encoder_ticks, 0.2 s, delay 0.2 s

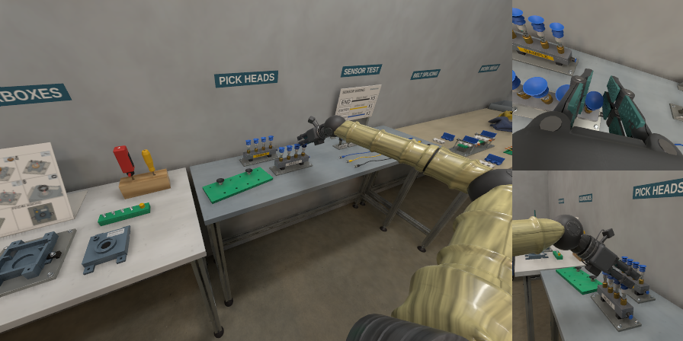R joints 124 86 59 96 -107 -42 -156, 801 -724 1007, 80 -9 -60, -11 -99 0, 28. Torso joints 556. Camera 126 -55 1425, 73 -41 -55, -50 -87 -1
3455,3022,2718,3136,831,1575,271,28,556

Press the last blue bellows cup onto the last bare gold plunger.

3444,3019,2707,3124,842,1596,265,0,555
